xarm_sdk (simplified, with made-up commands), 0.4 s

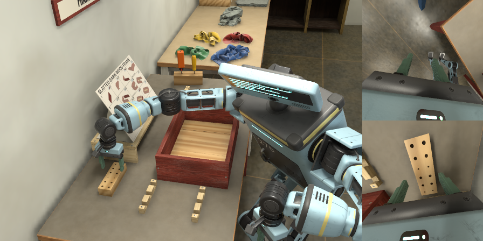R 669 -410 89, 0 0 -100, 71 -70 0, 79. L 431 305 172, 1 -1 -100, -14 -99 1, 50. Base. Camera 998 805 1117, -41 -73 -55, -86 51 -3
right.set_servo_cartesian([668.6, -410.4, 89.2, 179.8, 0.1, 45.3])
right.set_gripper_position(609)
left.set_servo_cartesian([430.7, 305.4, 171.9, 179.7, -0.4, -8.0])
left.set_gripper_position(386)
base.move(0.0, 0.0, 0.0)

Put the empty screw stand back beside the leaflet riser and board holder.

right.set_servo_cartesian([640.9, -403.0, 162.7, 179.9, 0.2, 45.3])
left.set_servo_cartesian([430.6, 305.3, 171.9, 179.7, -0.5, -8.0])
base.move(-0.2, -0.1, 0.0)
